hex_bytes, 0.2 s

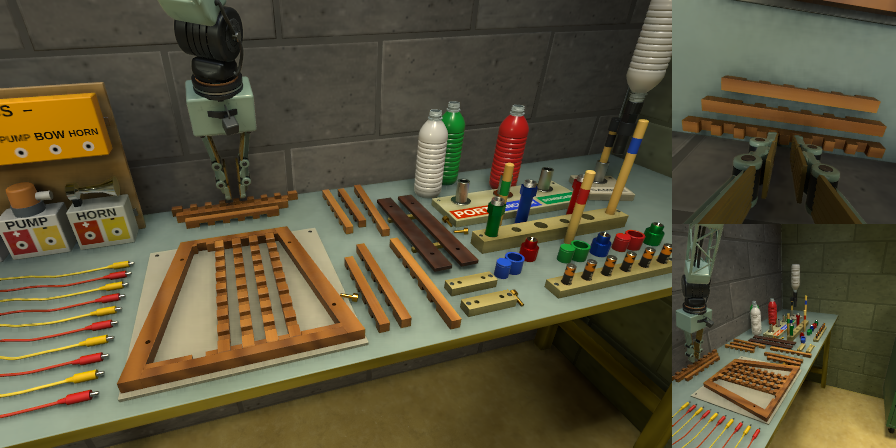R -238 376 828, -8 96 26, -96 0 -28, 19. Base. Camera 429, -1 50 87, 100 2 0

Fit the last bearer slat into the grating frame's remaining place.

7FC7FE806800800800E42800800800
